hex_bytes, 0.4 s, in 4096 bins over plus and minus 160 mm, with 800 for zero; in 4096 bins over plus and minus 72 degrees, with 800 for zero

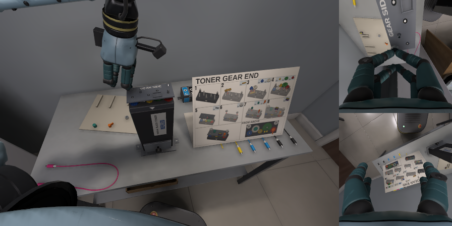R 319 99 163, 0 100 0, -97 0 25, 112, tips 19 -66 131, 19 66 131, -19 66 131, -19 -66 131. L -125 250 290, -26 97 2, -5 0 -100, 1, tips 19 7 128, 19 -10 129, -19 -4 130, -19 6 130. Base. Camera 595, 0 79 61, 100 0 0

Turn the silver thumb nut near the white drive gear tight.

7FE8048008008008000008008008008008008008008008008008008007FD7F680181F800848FFF800800800800800800800800800800800800800800800
